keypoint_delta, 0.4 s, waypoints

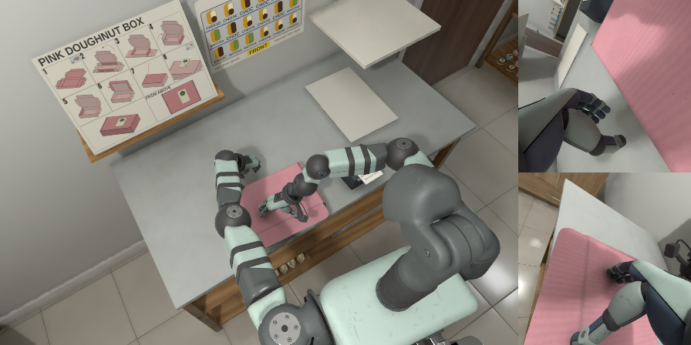R -8 1102 474, 11 99 -10, -98 12 15, 81, tips 13 -17 100, 18 95 101, 3 96 102, -11 96 99. L -112 1137 660, -17 98 9, -80 -8 -59, 40, tips 13 -13 104, 18 -66 105, 3 -66 105, -10 -66 102. Base. Camera 1987, -6 86 50, 100 7 0

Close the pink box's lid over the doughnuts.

R500501502501499500501500498t500500500i500499500m500500500r500500500 L500500501495500496501501502t500499500i500501500m500501500r500501500 B499502497
